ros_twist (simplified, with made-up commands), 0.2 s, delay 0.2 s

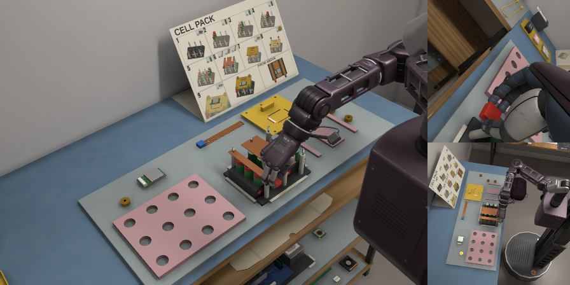R 361 43 959, 11 6 -99, -16 99 4, 17, tips 13 24 104, 20 54 105, 4 54 105, -9 35 47, -18 35 43. Base. Camera -198 542 1708, 66 -39 -65, -54 -84 -4

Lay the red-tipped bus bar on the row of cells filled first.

twist: {linear: {x: 0.000, y: 0.000, z: 0.000}, angular: {x: 0.00, y: 0.00, z: 0.00}}
gripper: {position: 0.034}
thumb: {thumb_x: 0.000, thumb_y: -0.017, thumb_z: 0.000}
index: {index_x: 0.000, index_y: 0.010, index_z: 0.000}
middle: {middle_x: 0.000, middle_y: 0.012, middle_z: 0.000}
ring: {ring_x: 0.001, ring_y: -0.004, ring_z: 0.022}
little: {little_x: -0.002, little_y: -0.008, little_z: 0.018}
cmd_vel: {linear: {x: 0.000, y: 0.000}, angular: {z: 0.00}}
